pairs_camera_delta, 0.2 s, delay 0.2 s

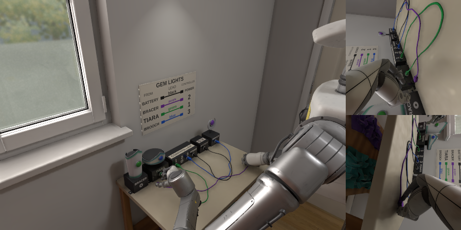R 427 269 1253, 7 24 97, -100 -2 8, 9, tips 16 32 134, 16 68 136, 7 47 80, -11 43 71. L -54 309 1019, -70 42 58, -45 37 -81, 16, tips 15 -28 134, 16 -74 135, 7 -47 80, -11 -43 71. Base. Camera 777, -1 -91 -41

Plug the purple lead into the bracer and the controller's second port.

R: position x=+0 y=+3 z=+1 rotation rx=-0.1 ry=+0.1 rz=+0.0 grip=-9 thumb thumb_x=+1 thumb_y=+7 thumb_z=+0 index index_x=+1 index_y=-10 index_z=+0 middle middle_x=+0 middle_y=+1 middle_z=+0 ring ring_x=+0 ring_y=+1 ring_z=-1 | L: position x=-7 y=+7 z=+67 rotation rx=+0.2 ry=+0.1 rz=+0.0 thumb thumb_x=+1 thumb_y=+0 thumb_z=+0 index index_x=+0 index_y=+0 index_z=+0 middle middle_x=+0 middle_y=+0 middle_z=+0 ring ring_x=+0 ring_y=+0 ring_z=+0 | base forward=+0 left=+0 turn_left=+0.0
